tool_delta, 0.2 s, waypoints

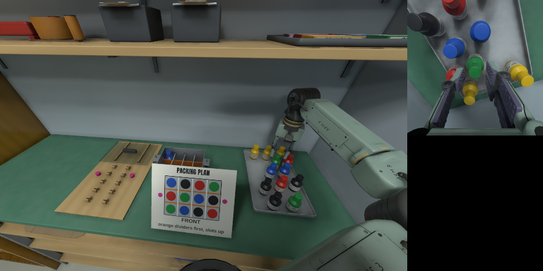R 329 428 450, 0 100 0, -87 0 49, 38. Base. Camera 527, 0 60 80, 100 0 0

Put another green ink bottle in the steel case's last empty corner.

R500500510 B500500500
